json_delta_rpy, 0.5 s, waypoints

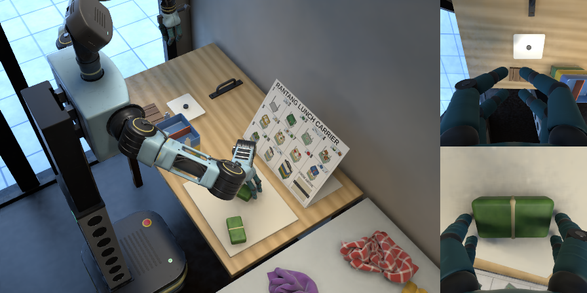R 433 -266 835, 0 0 -100, -39 92 0, 112, tips 19 -65 131, 19 65 131, -19 65 131, -19 -65 131. L 465 304 1146, 0 0 -100, 2 -100 0, 14, tips 19 15 131, 19 -15 131, -19 -15 131, -19 15 131. Base. Camera -182 -1055 2312, 34 53 -78, 84 -54 0

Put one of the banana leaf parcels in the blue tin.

{"right": {"position": {"x": 0.2, "y": -0.1, "z": 0.1}, "grip": 0.75, "thumb": {"thumb_x": 0.0, "thumb_y": 10.7, "thumb_z": 1.6}, "index": {"index_x": 0.0, "index_y": -13.2, "index_z": 2.6}, "middle": {"middle_x": 0.0, "middle_y": -12.8, "middle_z": 2.3}, "ring": {"ring_x": 0.0, "ring_y": 12.0, "ring_z": 2.3}}, "left": {"position": {"x": 0.1, "y": 0.0, "z": 0.0}, "thumb": {"thumb_x": 0.0, "thumb_y": -0.1, "thumb_z": 0.0}, "index": {"index_x": 0.0, "index_y": -0.1, "index_z": 0.0}, "middle": {"middle_x": 0.0, "middle_y": -0.1, "middle_z": 0.0}, "ring": {"ring_x": 0.0, "ring_y": 0.1, "ring_z": 0.0}}}
